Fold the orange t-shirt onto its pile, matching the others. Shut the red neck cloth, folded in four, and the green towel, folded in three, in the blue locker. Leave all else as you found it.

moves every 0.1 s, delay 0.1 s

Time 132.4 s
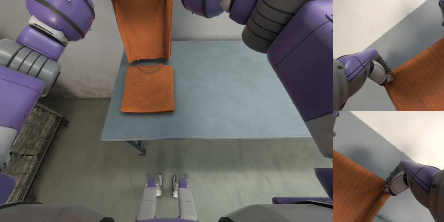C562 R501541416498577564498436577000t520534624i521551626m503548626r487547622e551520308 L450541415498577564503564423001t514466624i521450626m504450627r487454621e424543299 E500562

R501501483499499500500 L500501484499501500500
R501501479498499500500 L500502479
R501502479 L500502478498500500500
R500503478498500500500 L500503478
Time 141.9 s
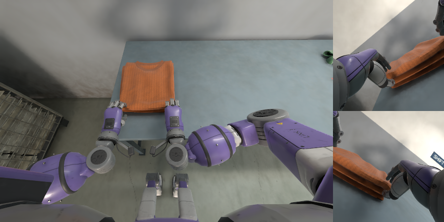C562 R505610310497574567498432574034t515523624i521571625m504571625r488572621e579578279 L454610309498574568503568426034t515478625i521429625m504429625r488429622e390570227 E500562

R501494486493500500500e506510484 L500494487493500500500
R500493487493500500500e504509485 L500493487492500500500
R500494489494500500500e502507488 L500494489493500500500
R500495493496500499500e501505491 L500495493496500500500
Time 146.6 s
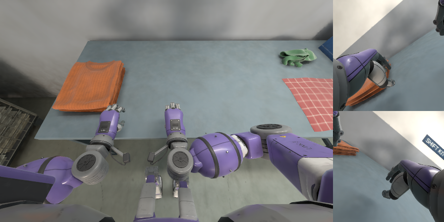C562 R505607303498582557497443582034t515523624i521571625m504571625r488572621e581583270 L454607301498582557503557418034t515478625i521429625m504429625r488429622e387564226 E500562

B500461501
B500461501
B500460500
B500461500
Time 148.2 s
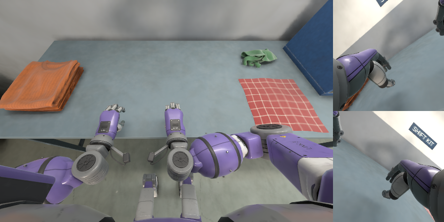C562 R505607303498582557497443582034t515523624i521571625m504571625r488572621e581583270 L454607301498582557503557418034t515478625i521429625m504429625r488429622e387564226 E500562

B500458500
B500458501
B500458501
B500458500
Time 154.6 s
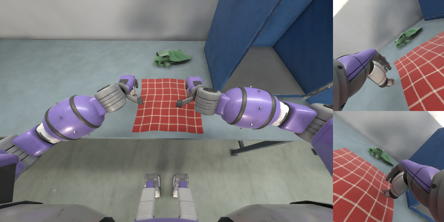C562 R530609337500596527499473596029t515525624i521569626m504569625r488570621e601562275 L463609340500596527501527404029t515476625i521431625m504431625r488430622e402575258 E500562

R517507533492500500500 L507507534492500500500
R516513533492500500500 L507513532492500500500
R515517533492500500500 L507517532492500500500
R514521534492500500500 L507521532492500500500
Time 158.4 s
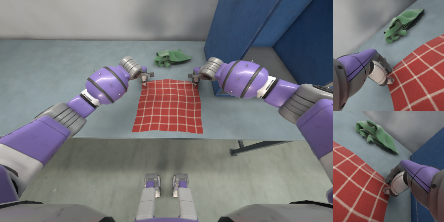C562 R543625365500600501500499600013t515533624i521560625m504560625r488563621e593558286 L470625367500600501500501400015t515469624i521439625m504440625r488439622e424575281 E500562

R500504500t500503500i500495500m500495500r500496500 Lt500496500i500505500m500505500r500505500
Rt500504500i500495500m500495500r500496500 Lt500496500m500505500r500505500
Rt500504500i500495500m500495500r500496500 Lt500495500i500505500m500505500r500506500
R501504499t500504500i500495500m500495500r500496500 Lt500495500i500505500m500505500r500505500
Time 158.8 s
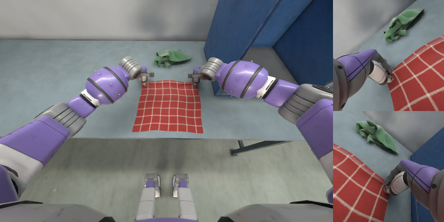C562 R543625365500600501500499600003t515536624i521554625m504554625r488558621e593559286 L470625366500600501500501400006t515466624i521445625m504446625r488445622e424575281 E500562

Rt500504500i500495499m500495500r500496500 L499503500t500495500i500505500m500505500r500506500
Rt500505500i500494499m500495500r500495500 Lt500494500i500505499m500505500r500505500
Rt500503500i500496499m500497500r500495500 Lt500493500i500505499
Rt502518493i499488496m500494497r500493500 Lt500495499i500502499m500501499
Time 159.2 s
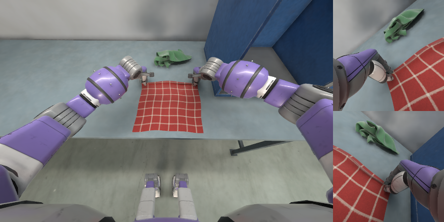C562 R543625365500600501500499600000t515537625i521552626m504550626r488553621e593559286 L470625367500600500500500400000t515464626i521448626m504450626r488452622e424575281 E500562

Rt504535483i497478490m501489494 Lt502479492i498513495m501506497
Rt506546473i496472485m501485491 Lt504463482i497522490m501512494
Lt507452471i497527485m501516491
Lt507453472
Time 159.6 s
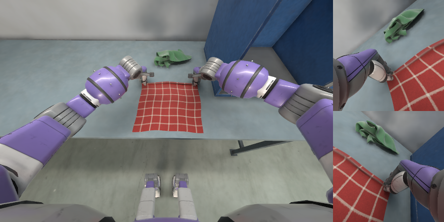C562 R543625365500600501500499600000t516537625i522549625m505550626r488547621e593558286 L470625367500600500500500400000t515464626i521451625m506451626r488453622e424575281 E500562

Rt506545473
Rt506546473i496473485m501484491 Lm500515491
hold
Rm501484491
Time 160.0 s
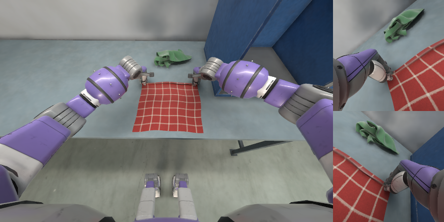C562 R543625365500600501500499600000t515538625i521549625m504550626r488547621e593558286 L470625367500600501500501400000t513463625i521451625m504450626r488453622e424575281 E500562

hold
Lt508453472
Rt506545473
R501502499 L499503499
R501498499 L499498499
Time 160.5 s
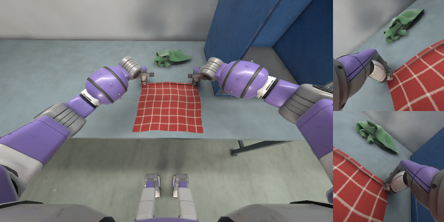C562 R543625365500600501500499600000t515539625i522550625m504546625r488547621e593559286 L470625367500600501500501400000t513463625i521451625m504450626r488453622e424575281 E500562

R501491498 L499491497
R501482496 L499482496
R501478493 L499478493
R500479492 L499478491
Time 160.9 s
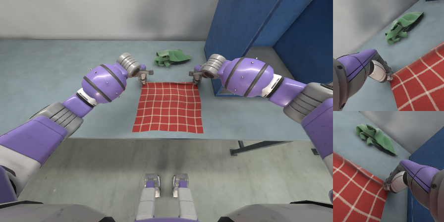C562 R543620363500600500500500600000t515539625i522550626m504546625r488547621e595557285 L469620365500600500500500400000t513463625i521451625m504450626r488453622e423574281 E500562

R500480491 L499479490
R500481489 L499482489500500500500
R500482486 L499482486
R500484483 L499484483500500500500
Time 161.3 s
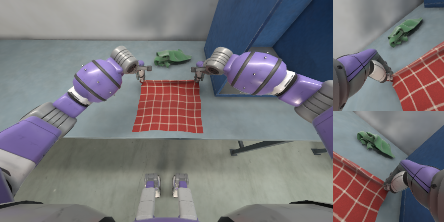C562 R543611359500600501500499600000t515539625i522550626m504546625r488547621e599554283 L469611360500600501500501400000t513463625i521451625m504450626r488453622e419572280 E500562

R500484481 L499485481
R499486480500500500500e511492494 L499487480500500501500
R499488479 L498488479
R499491479 L498490479500500500500e488497492
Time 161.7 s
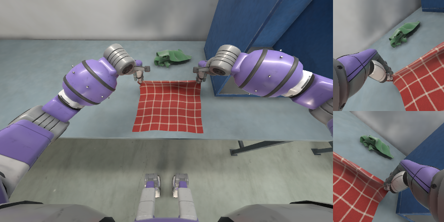C562 R543604350500600501500499600000t515540625i522550626m504546625r488547621e604551280 L469604352500600502500502400000t513463625i521451625m504450626r488453622e414572277 E500562

R499492478500500500500 L499492478e488497492
R499493477 L499493477500500500500
R500495476 L499495476
R499495476500500500500 L499495477
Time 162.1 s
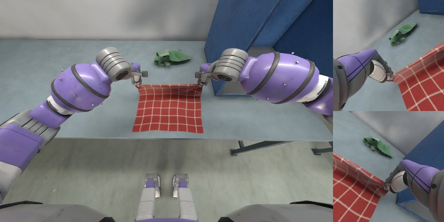C562 R542600340500600502500498600000t515540625i522550626m504546625r488547621e608549276 L468600342500600502501502400000t513463625i521451625m504450626r488453622e409571273 E500562

R499497477 L498497477500500500500
R499499477 L498499476
R499501477 L499501477
R499503476 L499503477
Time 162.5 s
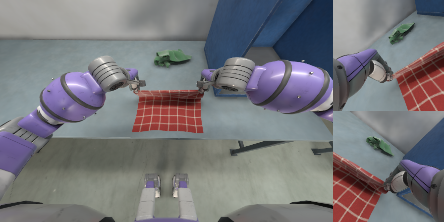C562 R542599330500600502500498600000t515540625i522550626m504546625r488547621e611549272 L468599331500600503501503400000t513463625i521451625m504450626r488453622e406572268 E500562

R499504476500500500500e505500492 L499505476
R499505477e505500492 L499505476500500500500
R499506477e504502492 L498506477
R499508477500500499500e503503492 L499508477
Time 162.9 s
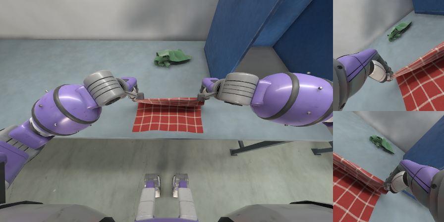C562 R542601320500600502500498600000t515540625i522550626m504546625r488547621e613549269 L467601321500600503501503400000t513463625i521451625m504450626r488453622e402573262 E500562

R499509478 L499510478500500501500
R499512479501500500500 L499512479
R500515479 L499515480500500500500
R500516482 L499516482
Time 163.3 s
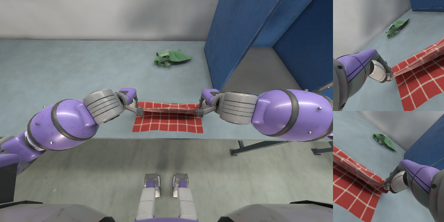C562 R541606311500600503500497600000t515540625i522550626m504546625r488547621e614552265 L467606312500600504501504400000t513463625i521451625m504450626r488453622e400574255 E500562

R499517485 L499517485501501500500e494500487
R499519487 L499518488e495500489
R499521489500500500500 L499521489e497502488
R500522491501500500500 L499523491e499503488
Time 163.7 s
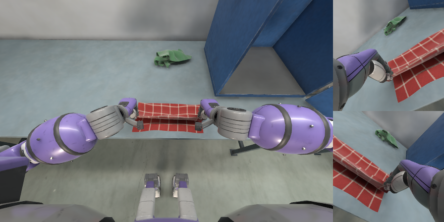C562 R541613304500600503500497600000t515540625i522550626m504546625r488547621e615555261 L467613305500600505500505400000t513463625i521451625m504450626r488453622e397574249 E500562

R500521493 L499522493e500503489
R500518495 L500518495e501502492
R500513497 L500512498501500500500e501502495
R500507499 L500507499e500501498
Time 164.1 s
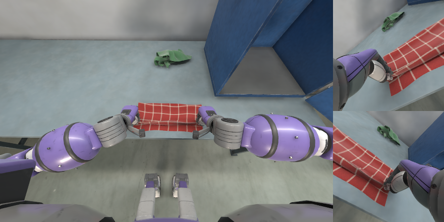C562 R541622301500600504500496600000t515540625i522550626m504546625r488547621e614559259 L467622303500600505500505400000t513463625i521451625m504450626r488453622e397575245 E500562

L500503499e500500499
hold
hold
R501496504 L500497504499500500500
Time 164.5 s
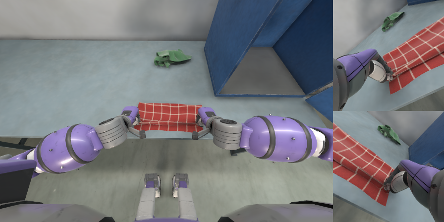C562 R541623301500600504500496600000t515540625i522550626m504546625r488547621e614560259 L467623303500600506500506400000t513463625i521451625m504450626r488453622e397575244 E500562

R501490509499500500500 L500491508498500500500
R501484515 L500485514498500500500
R501481519498500500500 L500480518498500500500
R501480520 L500480520498500500500
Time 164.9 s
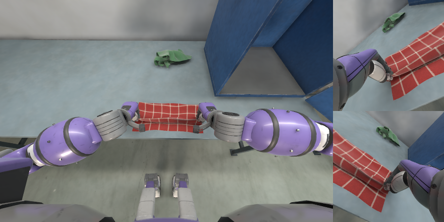C562 R541618306500600503500497600000t515540625i522550626m504546625r488547621e614558260 L467618307500600503500503400000t513463625i521451625m504450626r488453622e398575247 E500562

R501481521498500500500 L500481521497500500500
R501482523e498489514 L501481523
R501483525499500500500e498489514 L501482524498500500500
R502484527e496490513 L501483526
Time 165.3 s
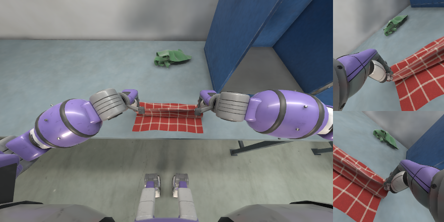C562 R541609315500600500500500600000t515540625i522550626m504546625r488547621e613553265 L467610316500600500500500400000t513463625i521451625m504450626r488453622e400574256 E500562

R502483530 L501482529
R502485528 L501484528
R501490521 L501488521
R501496509 L500495509
